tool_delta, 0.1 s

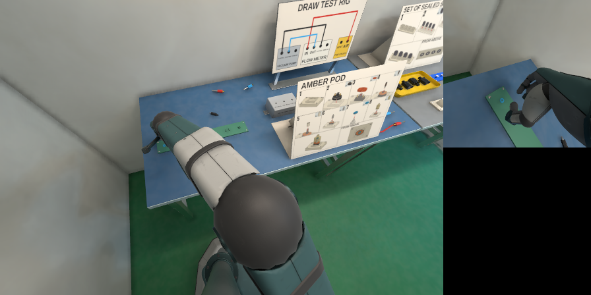R -230 579 366, -1 100 1, -59 -1 80, 13, tips 17 27 107, 17 67 108, 7 44 74. Base. Head 64 60. Camera 625, 0 87 49, 100 0 0

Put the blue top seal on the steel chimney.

R502502509499500500501t500500500i500501500m500500499 B500500500 E499500
